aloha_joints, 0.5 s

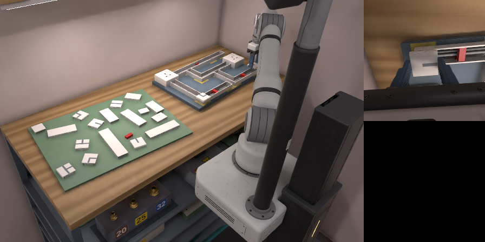R joints 51 57 55 0 67 -55, 508 -554 954, 0 1 -100, -6 100 1, 48. Torso joints 532. Base. Camera -367 762 1744, 58 -54 -61, -66 -75 4
[0.892, 1.002, 0.967, 0.006, 1.176, -0.960, 0.44, 0.532, 0.000, 0.000, 0.000]

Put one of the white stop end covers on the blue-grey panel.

[0.894, 1.040, 0.972, 0.006, 1.134, -0.961, 0.35, 0.533, 0.000, 0.000, 0.000]
